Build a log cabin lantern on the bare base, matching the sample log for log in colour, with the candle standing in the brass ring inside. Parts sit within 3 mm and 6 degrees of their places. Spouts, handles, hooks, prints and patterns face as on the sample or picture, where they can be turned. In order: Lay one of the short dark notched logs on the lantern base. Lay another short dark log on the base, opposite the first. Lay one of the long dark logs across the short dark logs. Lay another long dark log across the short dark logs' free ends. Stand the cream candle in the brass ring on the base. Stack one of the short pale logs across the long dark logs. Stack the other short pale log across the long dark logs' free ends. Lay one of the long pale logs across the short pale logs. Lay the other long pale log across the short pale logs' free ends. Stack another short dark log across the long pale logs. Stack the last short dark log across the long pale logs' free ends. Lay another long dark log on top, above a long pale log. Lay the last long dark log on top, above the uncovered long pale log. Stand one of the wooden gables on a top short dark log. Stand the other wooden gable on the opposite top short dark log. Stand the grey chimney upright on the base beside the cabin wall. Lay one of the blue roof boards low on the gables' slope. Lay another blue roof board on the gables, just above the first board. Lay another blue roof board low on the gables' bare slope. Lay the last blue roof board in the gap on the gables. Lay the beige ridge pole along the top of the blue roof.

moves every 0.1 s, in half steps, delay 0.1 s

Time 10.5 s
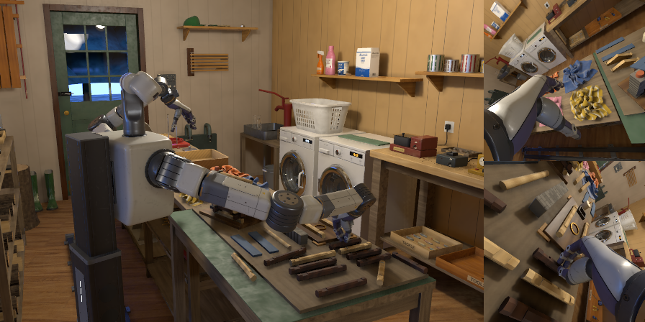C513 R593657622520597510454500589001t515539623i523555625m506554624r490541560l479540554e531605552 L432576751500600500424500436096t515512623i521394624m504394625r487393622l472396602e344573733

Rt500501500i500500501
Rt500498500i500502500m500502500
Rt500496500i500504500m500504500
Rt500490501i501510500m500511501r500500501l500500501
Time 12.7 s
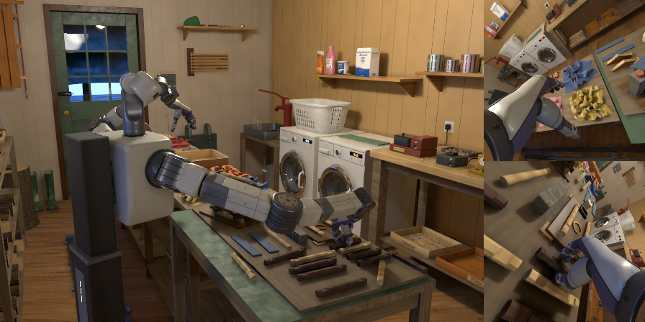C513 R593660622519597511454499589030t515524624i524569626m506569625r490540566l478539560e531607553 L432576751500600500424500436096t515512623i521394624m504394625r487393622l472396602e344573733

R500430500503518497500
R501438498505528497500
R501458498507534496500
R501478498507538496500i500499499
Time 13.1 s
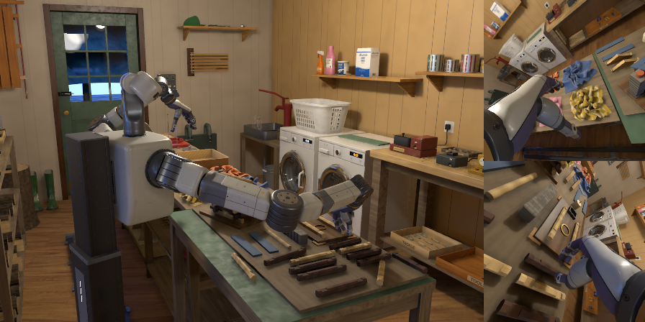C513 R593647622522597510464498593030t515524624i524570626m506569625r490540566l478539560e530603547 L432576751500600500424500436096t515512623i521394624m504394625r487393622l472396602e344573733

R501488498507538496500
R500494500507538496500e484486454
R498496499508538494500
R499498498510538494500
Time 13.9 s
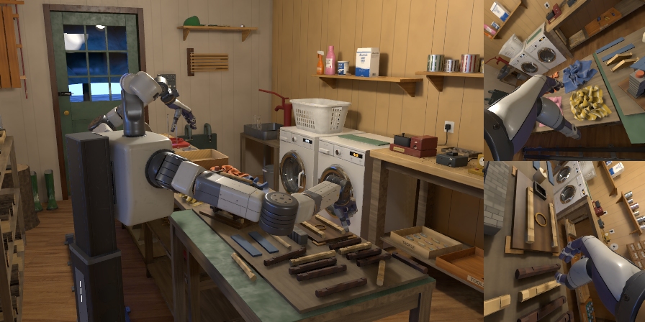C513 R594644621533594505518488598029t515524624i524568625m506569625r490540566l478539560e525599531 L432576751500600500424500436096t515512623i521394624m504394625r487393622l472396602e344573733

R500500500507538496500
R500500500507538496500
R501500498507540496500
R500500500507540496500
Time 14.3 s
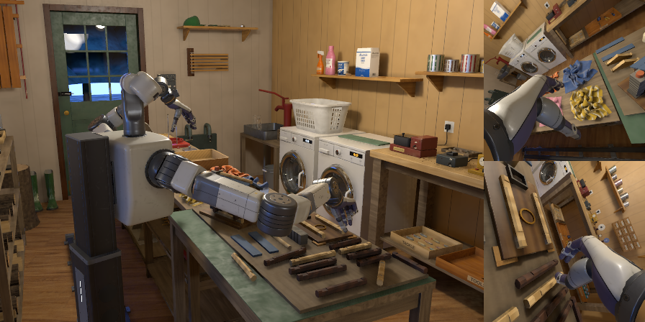C513 R594644621537593500543483589029t515524624i524568625m506569625r490540566l478539560e524599529 L432576751500600500424500436096t515512623i521394624m504394625r487393622l472396602e344573733

R500502500508540494500
R502500501508540494500
R502500501507540496500
R502500501507538496500
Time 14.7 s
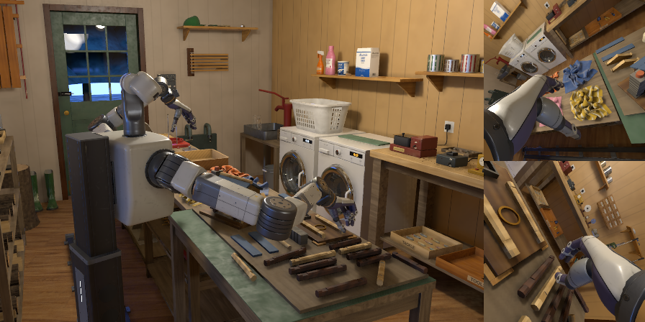C513 R594644620540592495565476572029t515524624i524568625m506569625r490540566l478539560e524603530 L432576751500600500424500436096t515512623i521394624m504394625r487393622l472396602e344573733

R502502499507538496500
R501500498507540496500
R500500500505540495500
R502500501505538495500
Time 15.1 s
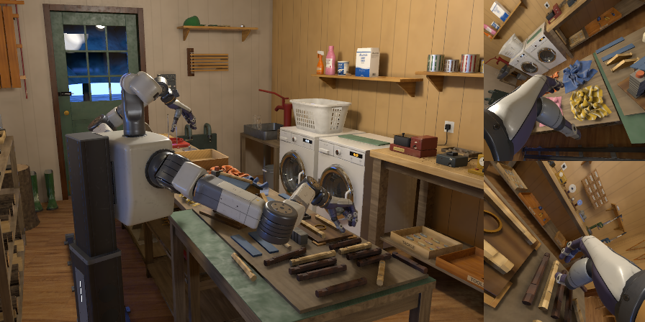C513 R594644620540591489581471550029t515524624i524568625m506569625r490540566l478539560e525608535 L432576751500600500424500436096t515512623i521394624m504394625r487393622l472396602e344573733

R502502501505538495500
R502500501507538496500e508516539
R500500500508538494500
R502500499506540493500
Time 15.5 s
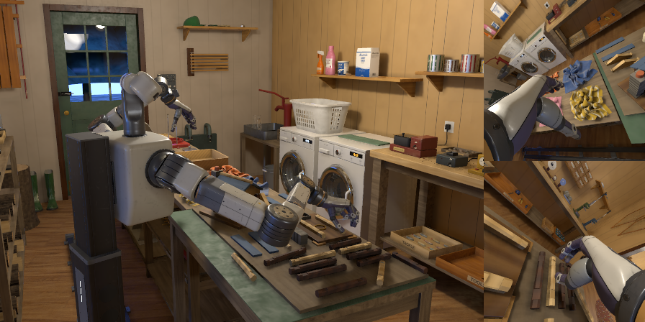C513 R594644620539591482591466525029t515524624i524568625m506569625r490540566l478539560e526612543 L432576751500600500424500436096t515512623i521394624m504394625r487393622l472396602e344573733

R502500501505540495500
R502500501507538496500
R502500501507538496500
R502502499507538496500
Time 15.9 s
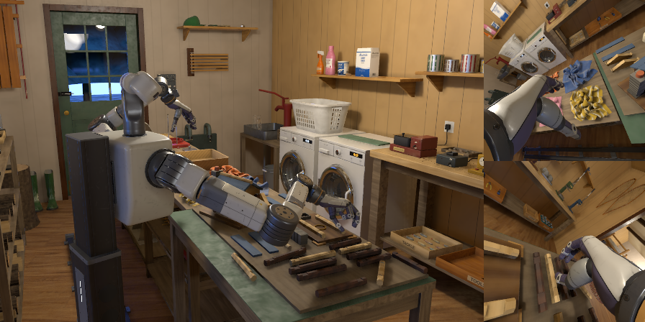C513 R595644619536590477592462497029t515524624i524568625m506569625r490540566l478539560e527616552 L432576751500600500424500436096t515512623i521394624m504394625r487393622l472396602e344573733

R502500499505538495500
R502500499505538495500
R502498501507540496500e505500551
R502500499507540496500
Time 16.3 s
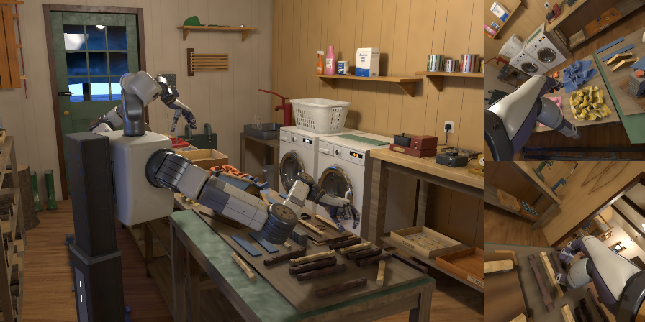C513 R595644619532590472587460470029t515524624i524568625m506569625r490540566l478539560e527619562 L432576751500600500424500436096t515512623i521394624m504394625r487393622l472396602e344573733

R502500499507538496500
R502502499505538495500
R502500499505538495500
R504500501507536496500e486516558
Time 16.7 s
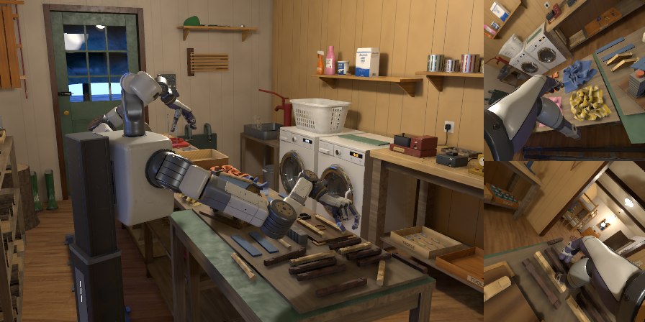C513 R595644618527591469573460445029t515524624i524568625m506569625r490540566l478539560e528619573 L432576751500600500424500436096t515512623i521394624m504394625r487393622l472396602e344573733

R504502501507532496500e468542572
R501508498505532497500e460544576
R499516496505534497500e465526573
R501520496503530497500e475510560
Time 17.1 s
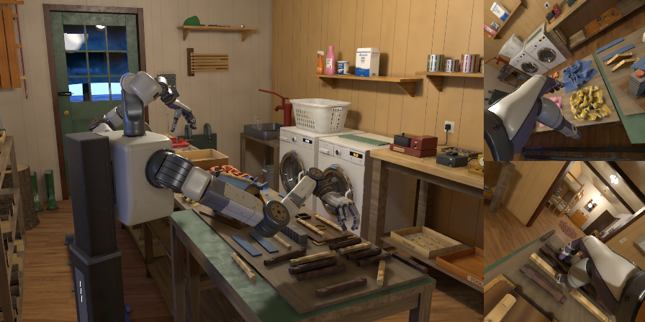C513 R596644618521592468556462427029t515524624i524568625m506569625r490540566l478539560e523625587 L432576751500600500424500436096t515512623i521394624m504394625r487393622l472396602e344573733

R501530498501520496500e481508540
R500534500501510498500
R500530500
R502522499
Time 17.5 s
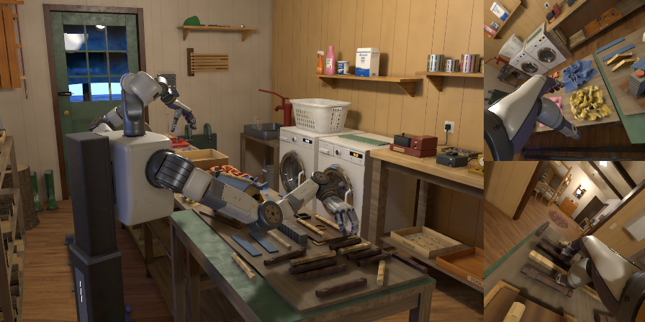C513 R596650618517593466543462418029t515524624i524568625m506569625r490540566l478539560e518627596 L432576751500600500424500436096t515512623i521394624m504394625r487393622l472396602e344573733

R500516500
R500510500
R500506500
hold
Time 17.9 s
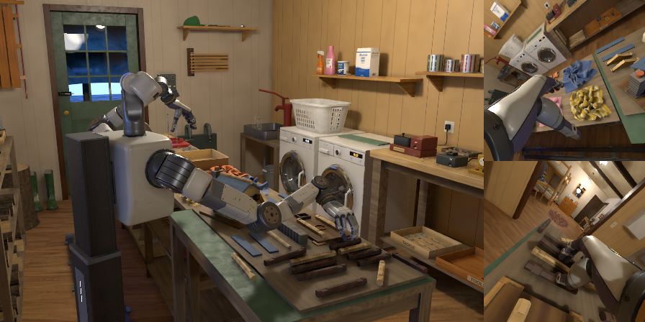C513 R596654618517593466543462418029t515525624i524568625m506569625r490540566l478539560e518627596 L432576751500600500424500436096t515512623i521394624m504394625r487393622l472396602e344573733

R503504497500500500500
R504504495
R504504493
R504504493
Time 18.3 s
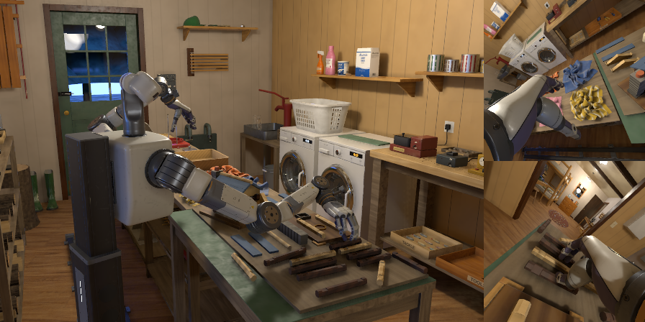C513 R596654618518593467543462418028t515525624i524568625m506569625r490540566l478539560e518627596 L432576751500600500424500436096t515512623i521394624m504394625r487393622l472396602e344573733

R504504493
R504504493
R504504493t500497501
R504504493
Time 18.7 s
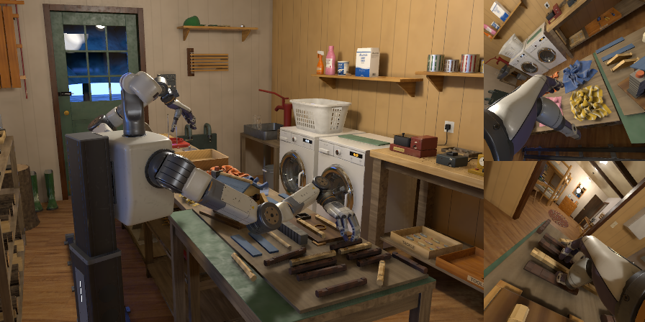C513 R596654616517593467543462418027t515527624i524568625m506569625r490540566l478539560e518628595 L432576751500600500424500436096t515512623i521394624m504394625r487393622l472396602e344573733

R504504493t500496501
R504504495
R504504495t500495500
R504498495
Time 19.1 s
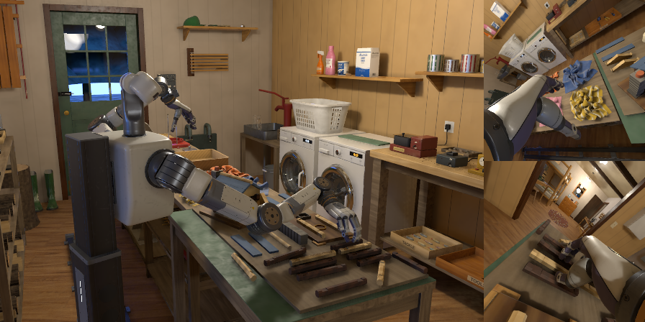C513 R597654615517593467543462418027t515526624i524568625m506569625r490540566l478539560e518628594 L432576751500600500424500436096t515512623i521394624m504394625r487393622l472396602e344573733

R501484498
R500470500
R500462500t500501500
R500466500t500502500
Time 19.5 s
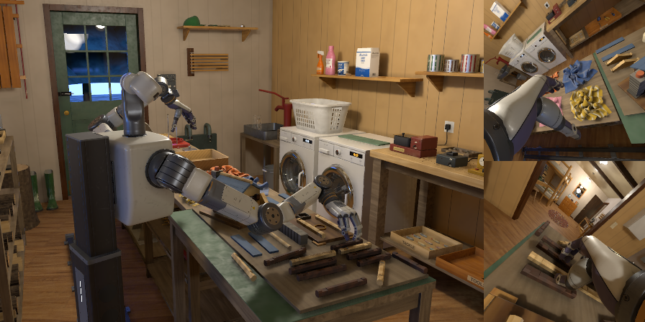C513 R598651614517593467543462418032t515522624i524568625m506569625r490540566l478539560e519627594 L432576751500600500424500436096t515512623i521394624m504394625r487393622l472396602e344573733

R500480500
Rt500502500
Rt500501500
hold
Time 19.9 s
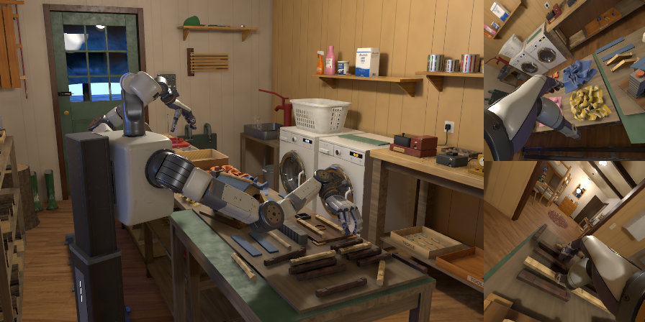C513 R598646614517593466543462418029t515524624i524568625m506569625r490540566l478539560e520626593 L432576751500600500424500436096t515512623i521394624m504394625r487393622l472396602e344573733

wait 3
R504500499500494500500
R508500500498486501500
R512500501495476503500
R513500504493470504500
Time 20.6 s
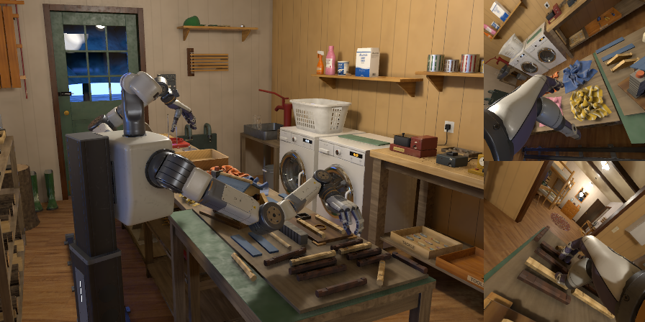C513 R599646614519592466549462422029t515525624i524568625m506569625r490540566l478539560e520626592 L432576751500600500424500436096t515512623i521394624m504394625r487393622l472396602e344573733

R516502502493464504500
R518502503493462504500
R520502503495460505500
R520500503495460505500
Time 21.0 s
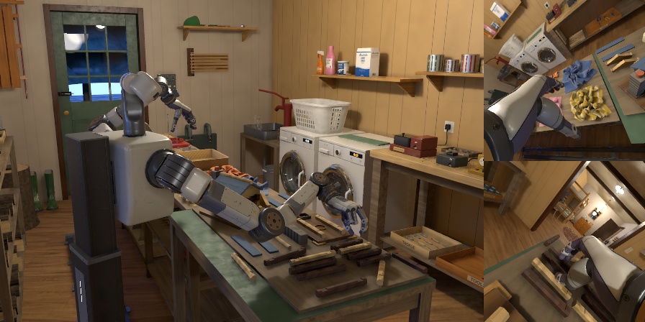C513 R602647615524591467568460439029t515525624i524568625m506569625r490540566l478539560e520630585 L432576751500600500424500436096t515512623i521394624m504394625r487393622l472396602e344573733

R518500501493460504500
R518500503493462504500
R518502503493462504500e505500454
R520500501493460504500
